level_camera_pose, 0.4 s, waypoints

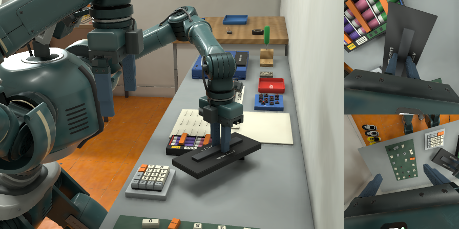R -101 250 680, 0 100 0, 22 0 98, 110. L 103 496 957, 1 100 0, 63 -1 -78, 23. Base. Camera 577, -2 39 92, 100 4 0
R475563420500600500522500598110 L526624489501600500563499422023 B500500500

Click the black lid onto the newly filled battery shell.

L520624503500600500501500400000
